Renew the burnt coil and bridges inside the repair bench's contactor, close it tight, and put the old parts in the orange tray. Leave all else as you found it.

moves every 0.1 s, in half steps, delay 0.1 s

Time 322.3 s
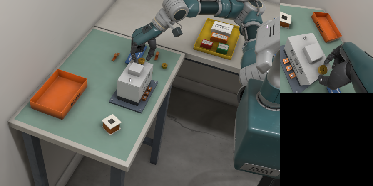C545 R517711507501600500401501487019t515523625i515570625m506544571r490541565l478539559e614678544

R500498500500602500500
R500498500498608500500m500500502
R500498498500614500500
R502500499500618500500m500499501
R502500499500618500500e400424461
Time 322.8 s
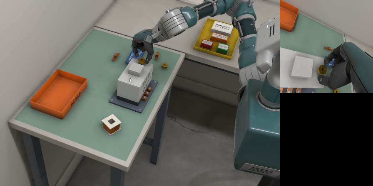C545 R517711508500600500433500575019t515523625i515570625m506544574r490541566l478539559e601666542

R504500501500618500500
R504498499500620498500e410450453
R505504497499620498500e421458451
R505506497499616498500e435462452
R505504497499594498500e456468461
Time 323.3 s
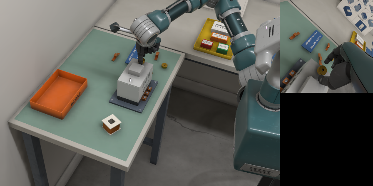C545 R517711508499600500534500594018t515523625i515570625m506543574r490541566l478539559e577651531

R503502497500568498500e472474471
R503502497500550500500
R501502496500546500500e486484482
R501504496498544500500e488446454
R501500496500532500500e493438449
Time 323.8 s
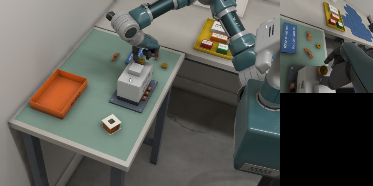C545 R518713508500600500580500560018t515523625i515570625m506543574r490541566l478539559e570645524

hold
hold
hold
R500498498500500500500t500502500
Rt500508500i500494500
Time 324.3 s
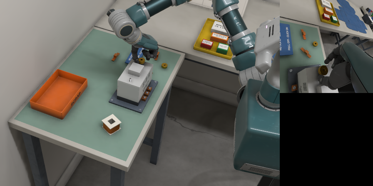C545 R518713508500600500585500552018t515523625i515570625m506543574r490541566l478539559e569637517

Rt501512500i501489500
R502500499t500502499i500495500
Rt501506498i500498499m500500499l501500499
Rt501513496i501493497m500500497r500500497l501500498
R502498499500498500500t502520494i502488495l501500497
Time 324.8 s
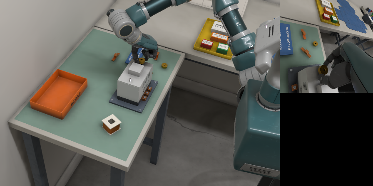C545 R517713508500600500585500552012t514526625i515563625m506543573r490541565l479539559e568637517

R502498500500468500500m500500497r500500497
R501498502500424500500t503521494i502486496m500500497r500500497l500500498e526492510
R502498500500394500500i502486496m500500497l500500498
R502498500502386500500m500500497r500500497l500500498e555522548
R500498500502386500500t501520494m500500497l500501498e563556572
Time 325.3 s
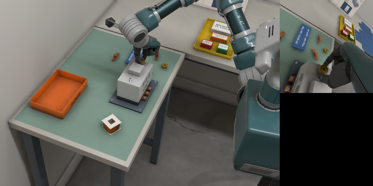C545 R517713508501600499545500589009t516528624i515562625m506543568r490540561l479540555e573636519

R500498500501386502500m500500497r500501497l500501498e572576578
R499498498501386502500e582594579
R499498496502386500500t499520494m500500497r500501498l500501498e588610574
R499498498502386500500
R500498498502386500500
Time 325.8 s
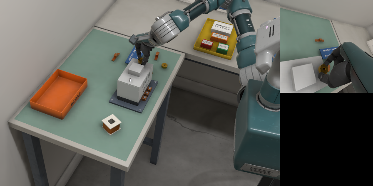C545 R517713508501600499447501585009t516529624i515563625m507544564r490541557l478541552e592656538

R501498496501388502500t499519494m500502499r499501499l500501499
R501498496500392502500
R501498496500396502500t499518494i503484494r500501499
R501498496500398502500
R501498496500400502500
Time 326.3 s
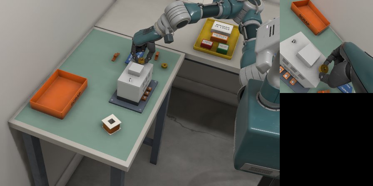C545 R517713508501600500400501504010t515530624i515564625m507545563r490542556l478542551e613676544

R501498496500400502500
R503498497500400500500
R503498495502396500500
R503498495500390500500
R503498495500386500500
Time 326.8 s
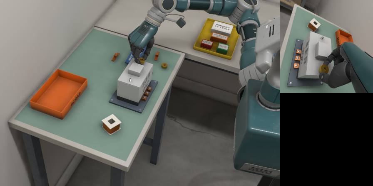C545 R517713507501600501436501423009t514530624i516564625m507546563r490543556l478542551e610677544

R503498495500386500500t502514496i502487496
R503498495500386500500t502512497i502489497
R505498495500386500500t502515496i502487496
R505498497502384500500t502517495i502485495e409470469
R505498497502386500500t502519494
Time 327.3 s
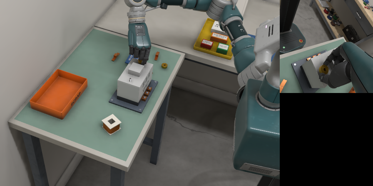C545 R517713507500600499533500406010t514529624i516562624m507545563r490543556l478542551e587670541

R505496497502390499500e428480467
R504498499502394499500e441464464
R504498499504392501500e454426452
R504496499504390501500e469416450
R504496499502420499500e482442463
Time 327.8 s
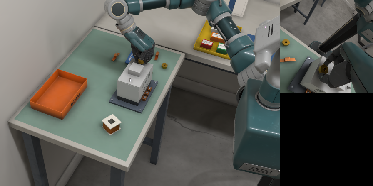C545 R517712507499600499597501476010t516529624i515562624m507545563r490543556l478542551e570659531

R504498499502462499500
R504498501
Rt498519494
R503498497500500500500
hold
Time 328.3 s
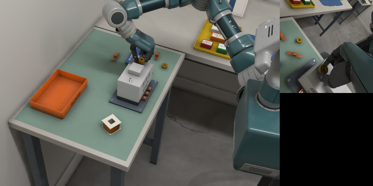C545 R517712507500600499600500503010t516529624i515562624m507545563r490543556l478542551e567652527

hold
hold
hold
R504498499503524503500t499510498i501493498
R506498499503552503500t499500500i500499500
R506498499502580500500t500499500i500501500e521506515
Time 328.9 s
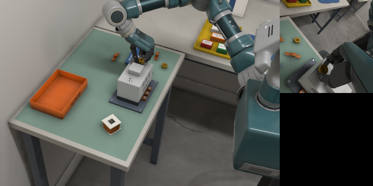C545 R517712507500600499600500492011t515528625i516562624m507545563r490543556l478542551e568652527

R503496497502600500500t501499500i500502500e534522528
R502494499502612500500t502500499i500503500e550540542
R502494500500614500500t501499499i500503500e566554550
R502494499500614500500
R503496497500614500500t501499500m500500501e589550543
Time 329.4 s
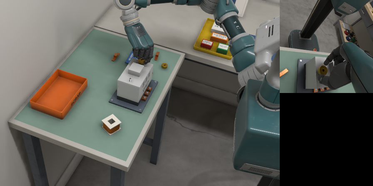C545 R517711507500600500555500416016t515525624i515566624m507546563r490543556l478542551e578659535

R500496498500614502500t500499500i500502500m500499505r500498503l500500503
R500498500500616502500i500502501m500499506r500498506l500499504
R500498498500616502500i499502501m500500506r500499505l501497506
R500500498500614502500i499502500m500500504r500500503l501498503
R499500498500608502500i500501500r500500502
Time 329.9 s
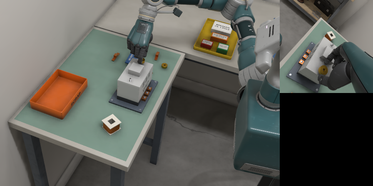C545 R517711507501600500457500410018t516524624i515569625m507545569r490541561l478540556e601671543

R499498498500604502500m499500502r500500502l500500502
R499498498500600502500m499500502r500500502
R500498498500598502500m500500502r500500502e527510498
R500498498500598500500m500500502r500500502l500500501
R500496498500602500500
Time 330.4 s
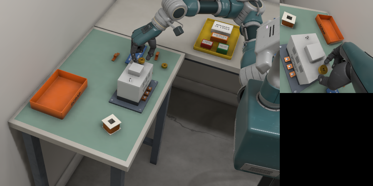C545 R517711507500600500402500480018t516524624i515570625m506544572r490541564l478540558e614678544

R500500500500604500500m500500501r500500501
R500500500500608502500m500499501l501499501
R502498500500610502500
R502498500500612500500
R502500499499612498500
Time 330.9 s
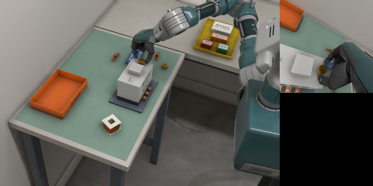C545 R517711508500600500427500568018t516524624i515570625m506543574r490541566l479539560e604667543

R502502499499612498500e405432460
R504502499500614498500
R504502499500614498500e416460456
R505508497499612498500e427474459
R505508497499612498500e440472457
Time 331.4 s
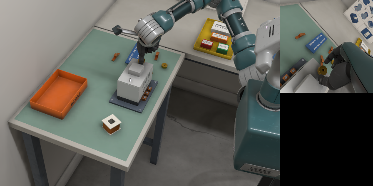C545 R517712508499600500520500598018t516524624i515570625m506543574r490541566l479539560e580652533

R503506497500596500500e456482467
R501500496502554500500
hold
hold
hold
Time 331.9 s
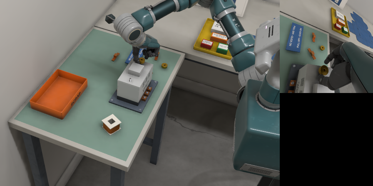C545 R517713508500600500568500573018t515523624i515570625m506543574r490541566l479539560e570648526

Rt500504500i500496500
Rt500509500i500490500
Rt500504500i500493500
Rt500504499i500497499m500500499l500500499
Rt500510497i501494497m500500497r500500497l500500498
Rt501517495i502488495l501500497
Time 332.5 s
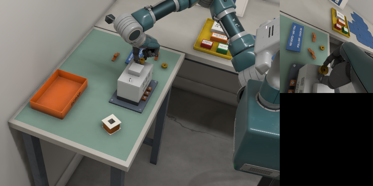C545 R517713508500600500568500574012t515526624i516563625m506543574r490541566l479539559e570648526

R502500499500482500500m500500497r500500497
R502498499500440500500t502519495i502487496m500500497r500500497l501501497
R502496499500402500500m500500497e547504527
R502496499500386500500m500500497r500500497l500500498
R500498498502384500500t500518495m500500497r500500497l500500498
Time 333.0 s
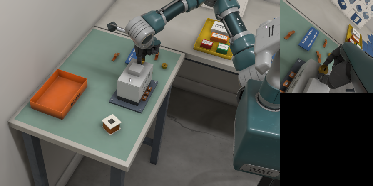C545 R517713508500600499525501597010t517528624i516562624m506544569r490540561l480540555e575649529

R500498498502384500500e590542547
R499498496500382500500i502486495m500500497r499501498l500501498
R499498496500382500500e603592550
R501498496501384502500
R501498496501388502500t498515495i503484494m500501498r500501498l500501499
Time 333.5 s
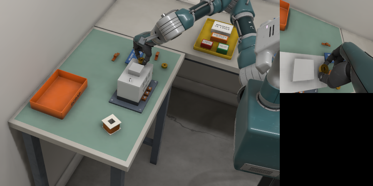C545 R517713508501600499429502570009t517529624i515563625m506544564r490541558l479540552e598662541

R501498496501392502500
R501498496500398502500
R501496496500400502500r500502499l500501499
R503498497500402500500
R503496497500402500500
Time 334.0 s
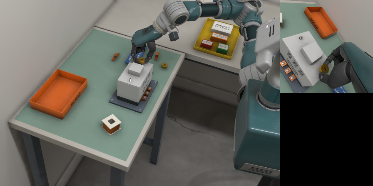C545 R516713507501600501401501483009t515529624i516563624m506545563r490543556l478542551e614678544

R503496497498402500500
R503496497498398501500
R503496497500394502500
R503496497502388500500
R503498497500386500500
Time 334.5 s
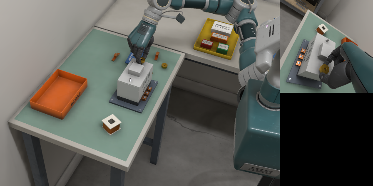C545 R517712507500600500453500412009t514530624i516563624m506545563r490543555l478542551e606676544

R503500497500384500500
R503498497500384500500e401476475
R503498497502384500500t503516495i502485495e407468468
R505498497502384500500
R504498499502390499500e428476465
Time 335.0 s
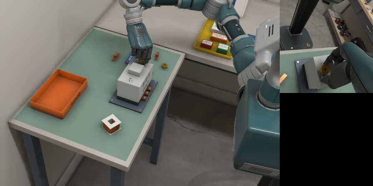C545 R517712507499600500553500415010t514529624i516562624m506545563r490543555l478542551e582668539

R504498499502396499500e443458462
R502496499504394501500e457424453
R504496499504390501500e469416450
R504496499502422499500e481444465
R504498501502466499500
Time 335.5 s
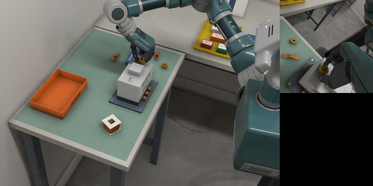C545 R517712507500600499600500495010t516528624i516562624m507545563r490543555l478542551e569654529

R504500501
hold
hold
R502492499501504502500
R502486499501510502500e505490497
